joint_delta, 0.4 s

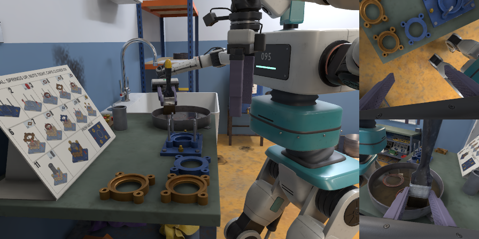R joints 109 96 -123 73 -25 97 -109, 332 -452 71, 13 90 -42, 99 -14 0, 50. L joints 121 46 -87 122 122 -99 39, 320 163 186, 1 0 -100, -65 -76 -1, 128. Torso joints 304. Base. Camera 648 726 331, -28 -92 -27, -95 30 -2

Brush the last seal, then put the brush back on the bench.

R486625566612435514542490 L499499500499500500499500 B500500500
